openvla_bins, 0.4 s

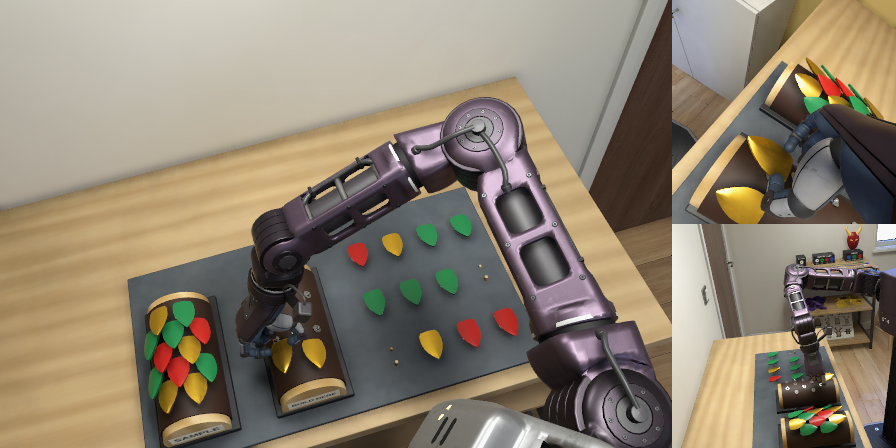R -76 175 908, 42 60 69, -89 42 18, 16, tips 14 19 91, 14 58 92, 5 38 54, -9 35 48, -18 34 44. Base. Camera 961, -8 -55 -83

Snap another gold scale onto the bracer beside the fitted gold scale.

130 133 137 128 128 128 3 128 128 128 128 128 128 128 128 128 128 128 128 128 128 128 128 128 128
